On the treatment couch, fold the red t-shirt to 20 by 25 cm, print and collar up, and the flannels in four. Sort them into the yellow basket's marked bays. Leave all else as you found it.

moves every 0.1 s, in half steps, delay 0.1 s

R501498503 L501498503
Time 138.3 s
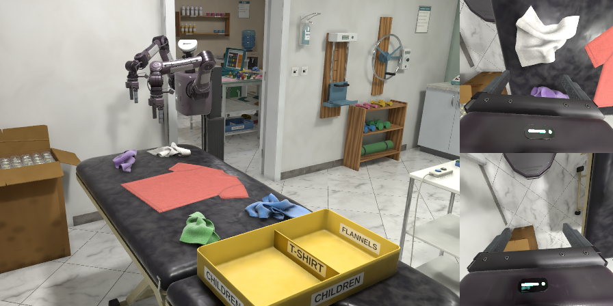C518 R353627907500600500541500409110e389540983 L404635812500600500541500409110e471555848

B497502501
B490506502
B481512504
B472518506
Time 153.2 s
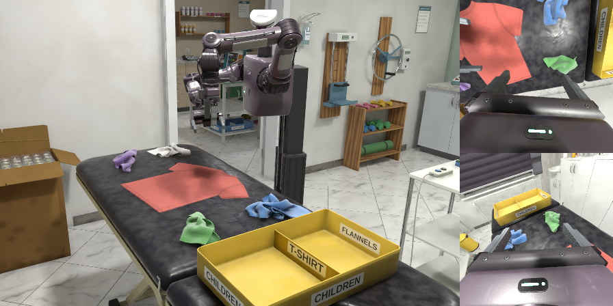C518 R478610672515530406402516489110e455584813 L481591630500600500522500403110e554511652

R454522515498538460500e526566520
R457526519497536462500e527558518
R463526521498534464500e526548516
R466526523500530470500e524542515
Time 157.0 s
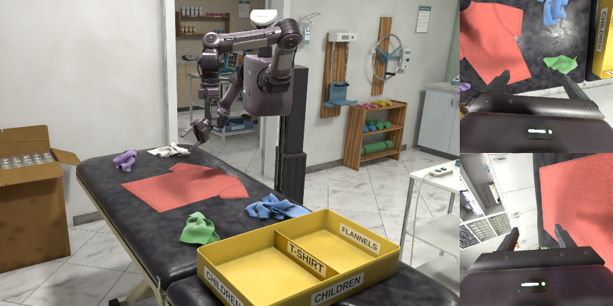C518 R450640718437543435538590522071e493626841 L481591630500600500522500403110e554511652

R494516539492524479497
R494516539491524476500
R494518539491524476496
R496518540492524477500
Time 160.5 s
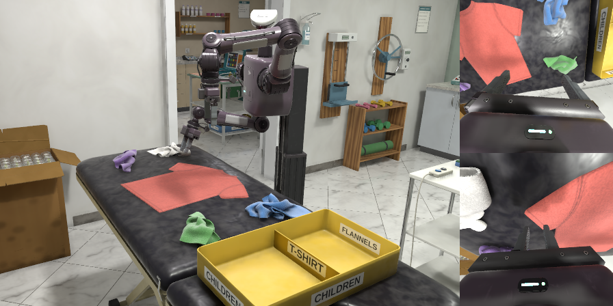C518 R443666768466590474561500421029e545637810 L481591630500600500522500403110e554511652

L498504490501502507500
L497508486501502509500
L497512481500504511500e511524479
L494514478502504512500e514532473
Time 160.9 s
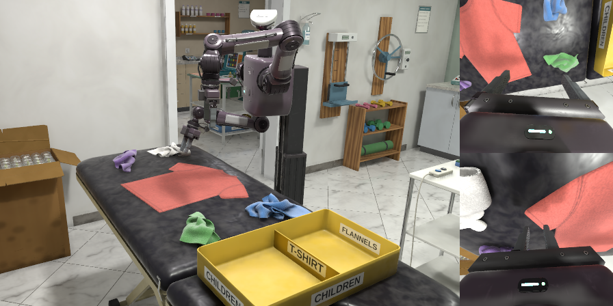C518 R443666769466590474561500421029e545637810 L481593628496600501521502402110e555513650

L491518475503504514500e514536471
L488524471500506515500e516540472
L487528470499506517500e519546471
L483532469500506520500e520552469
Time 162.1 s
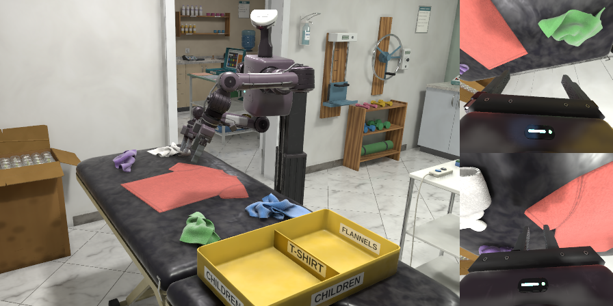C518 R443666768466590474561500421029e546637810 L465620609456590505506508401110e566553632

L443576517497504518500e478598495
L435576529497504518500e472602503
L426572545496506515500e465600511
L426572555494506513500e455598518
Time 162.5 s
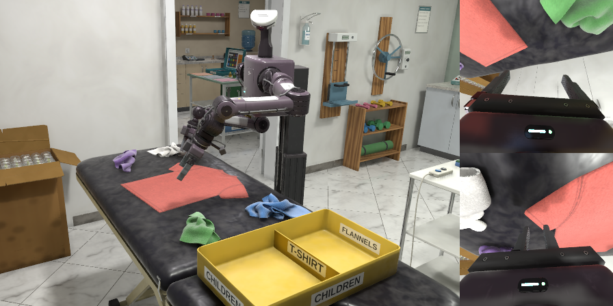C518 R443666768466590474561500421029e545637810 L452637612444583505501507400110e561575631

L416564568494506513500e448594525
L413560580495506511500e443588532
L412552593496508509500e436578538
L415542603494510508500e433572545
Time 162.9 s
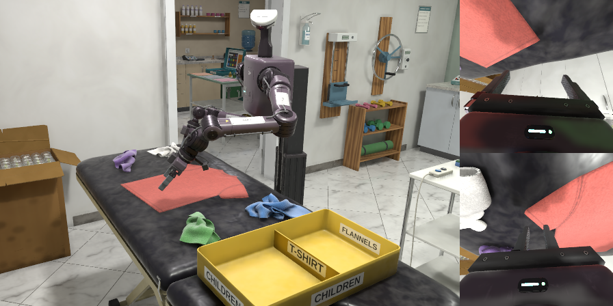C518 R443666768466590474561500421029e546637810 L433652626437578505496503400110e550595637

L413532611492510508500e430566551
L416522614493508506500e428556556
L419512613494504504500e426546560
L422504606494500504500e428538561
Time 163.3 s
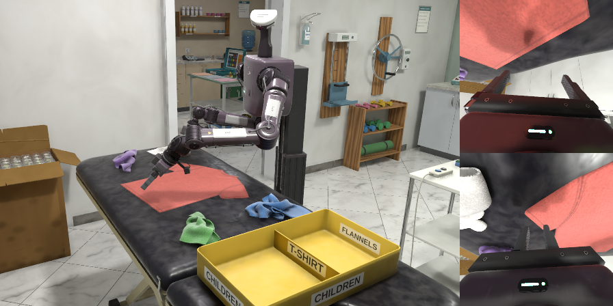C518 R443666769466590474561500421029e546637810 L413661649434575506489498401110e535609647

L427498593497494503500e432532562
L435492581498486499500e435524566
L444488570499480497500e439516565
L453488558502476496500e445510563
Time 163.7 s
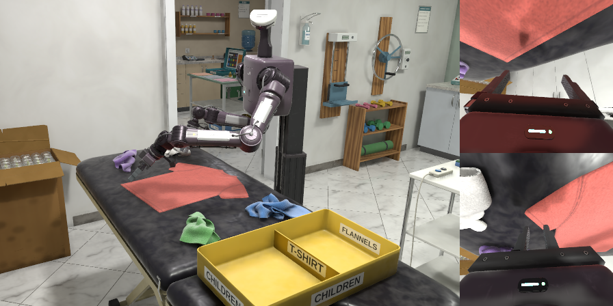C518 R443666769466590474561500421029e546637811 L397661670433574501493496400110e520616661

L463490550503472493500e448504560
L475494544505470489500e451500557
L484494541505472489500e457498555
L492496540506474487500e463496551
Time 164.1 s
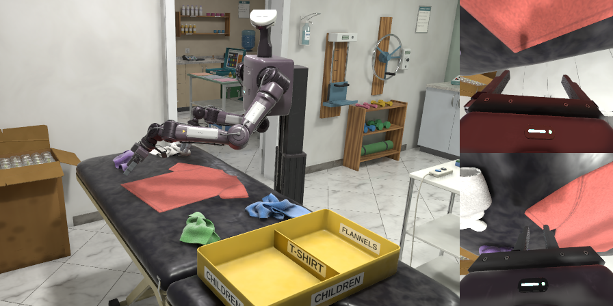C518 R443666769466590474561500421029e546637811 L388659681439578490513498401110e509618674

L498496540506476487500e467492547
L503498538505480489500e474492541
L504496532504484491500e477492534
L506498527504486491500
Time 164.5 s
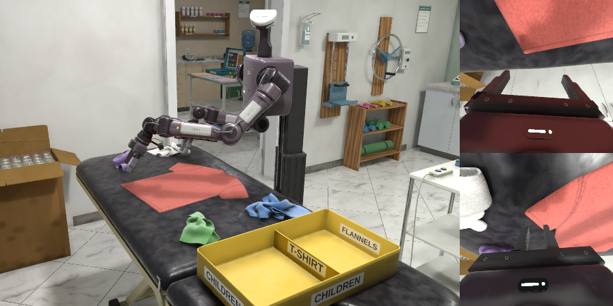C518 R443666769466590474561500421029e546637811 L386659690449584483531500405110e503617685

L508498523503490493500
L505496518502494494500
L505498509502496496500
L503498503
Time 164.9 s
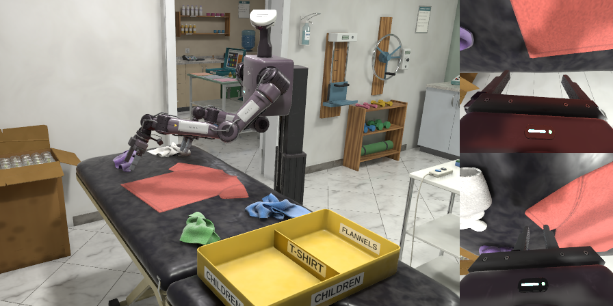C518 R443666769466590473561500421029e546637811 L387659695455588481538500408110e500616689

hold
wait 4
L504496500
hold
hold
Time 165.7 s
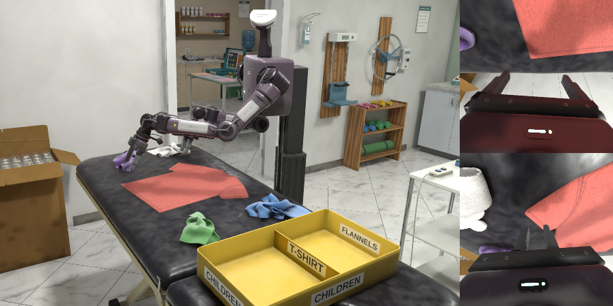C518 R443666769466590473561500421029e546637811 L387659695456588481539500408110e500616690

hold
R496506498501500498500 L496510498500500500468
R491516496503500497503 L490526498500500500460
R487528494505500493500 L485542496499500502460
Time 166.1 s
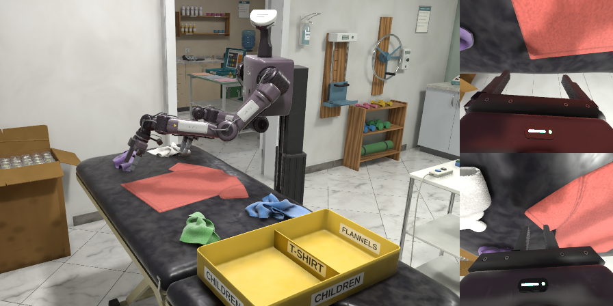C518 R442667768466591474561500421029e545638810 L387660695456588481539500408110e499616690

R485538494507500490500 L481556494499500502460
R486544492508502491500 L482564492500500500460
R487544494508500491500 L487564494500500500460
R492538499506500492500 L493552495499500502460
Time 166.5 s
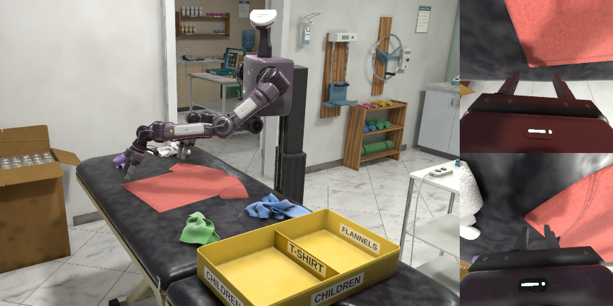C518 R438676767473594480560500420032e537639812 L382674693456588481539500408063e496612692

R497528497504500495500 L499536497
R503514499 L503518499
R502502501500500500500
hold
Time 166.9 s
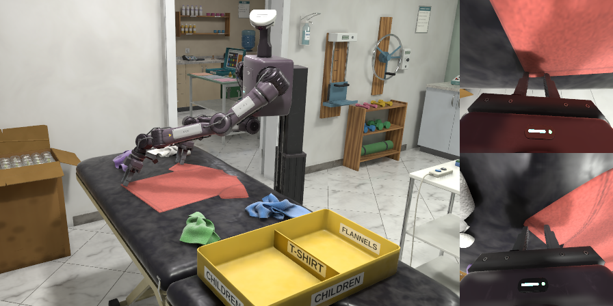C518 R437681766476595482561500420032e534639812 L381681693456588481539500408030e493610695

L504496500
hold
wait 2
R503500499
hold
